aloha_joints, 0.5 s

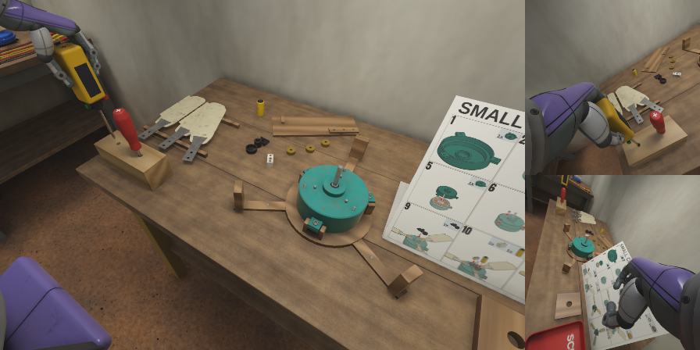R joints 101 75 -41 99 108 -89 -25, 463 -331 322, 0 0 -100, 61 79 0, 16, tips 17 25 106, 17 69 108, 6 44 74, -10 40 66. L joints 135 100 -89 75 102 -74 -25, 388 624 253, 2 -8 -100, -100 0 -2, 36, tips 16 -19 125, 22 -70 126, 4 -70 126, -12 -66 122. Torso joints 410. Base. Head 32 47. Camera 161 43 490, 58 36 -73, 53 -85 0
[2.359, 1.746, -1.548, 1.309, 1.780, -1.293, -0.429, 0.38, 0.016, -0.019, 0.125, 0.022, -0.070, 0.126, 0.004, -0.070, 0.126, -0.012, -0.066, 0.122, 1.755, 1.301, -0.722, 1.719, 1.881, -1.553, -0.444, 0.16, 0.017, 0.025, 0.106, 0.017, 0.069, 0.108, 0.006, 0.044, 0.074, -0.010, 0.040, 0.066, 0.410, 0.000, 0.000, 0.000, 0.564, 0.819]

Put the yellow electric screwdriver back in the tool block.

[2.353, 1.751, -1.556, 1.315, 1.784, -1.281, -0.430, 0.22, 0.017, -0.046, 0.118, 0.021, -0.054, 0.122, 0.004, -0.062, 0.123, -0.011, -0.063, 0.121, 1.754, 1.302, -0.722, 1.719, 1.881, -1.553, -0.445, 0.17, 0.017, 0.025, 0.106, 0.017, 0.069, 0.108, 0.006, 0.043, 0.074, -0.010, 0.040, 0.066, 0.410, 0.000, 0.000, 0.000, 0.563, 0.819]
